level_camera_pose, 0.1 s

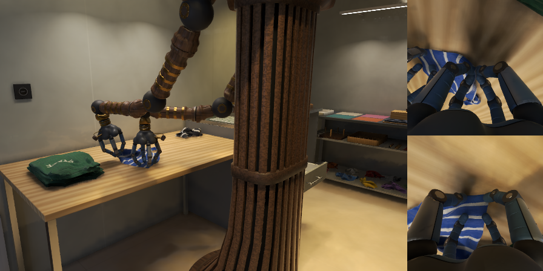R -315 494 1517, 0 100 0, -90 0 -43, 59, tips 0 -39 179, 39 0 179, 0 39 179, -39 0 179. L -494 468 1584, 27 96 8, -88 28 -38, 1, tips 0 13 175, 10 2 172, 2 -8 172, -10 3 174. Base. Camera 1319, 0 22 98, 100 0 0
R421623629500600500410500457059t500500500i500500500m500500500r500500500 L376617646527596508412528462001t500500500i500500500m500500500r500500500 B500500500

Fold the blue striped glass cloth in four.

R421625629500600500410500457059r499500500 L376617646527596508412528462000t500477483i470497475m498530476r532497473
